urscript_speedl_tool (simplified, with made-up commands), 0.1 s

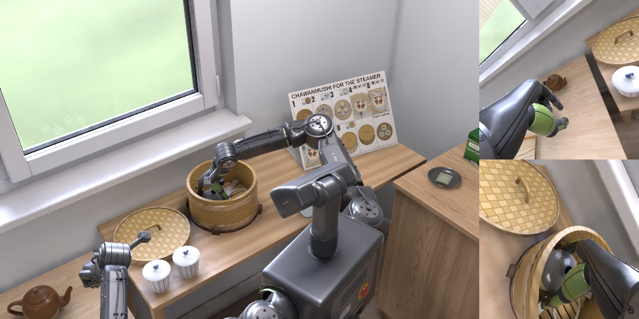R -142 1174 1349, 23 97 0, -85 20 49, 95, tips 15 -8 124, 24 103 125, 6 101 126, -10 40 58, -22 42 53. L -397 1072 902, 0 100 0, 76 0 -65, 7, tips 15 -31 124, 15 -62 126, 7 -44 74, -10 -40 66, -21 -39 59. Base. Camera 1263, -3 60 80, 100 5 0

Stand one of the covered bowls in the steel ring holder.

right: speedl(in_tool([0.000, 0.000, 0.000, 0.00, 0.00, 0.00]), a=5)
right: rq_move(0)
right: set_thumb([-0.002, 0.011, -0.002])
right: set_index([0.000, 0.000, 0.000])
right: set_middle([0.000, 0.000, 0.000])
right: set_ring([0.000, 0.000, 0.000])
right: set_little([0.004, -0.007, 0.015])
left: speedl(in_tool([0.000, 0.000, 0.000, 0.00, 0.00, 0.00]), a=5)
left: rq_move(236)
left: set_thumb([0.000, 0.000, 0.000])
left: set_index([0.000, 0.000, 0.000])
left: set_middle([0.000, 0.000, 0.000])
left: set_ring([0.000, 0.000, 0.000])
left: set_little([0.000, 0.000, 0.000])
set_base([0.000, 0.000, 0.00])
